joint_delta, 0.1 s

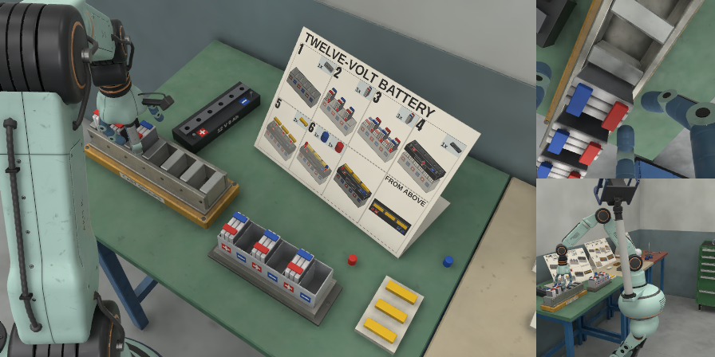R joints -39 20 107 -7 47 -138, 356 288 126, 0 0 -100, -100 -1 0, 71, tips 0 -80 146, 21 13 147, -21 12 147. Torso joints 280. Base. Camera -59 -336 938, 49 34 -80, 57 -82 1

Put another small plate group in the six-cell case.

R501500501502498500499i500500500m500500500 B500500500
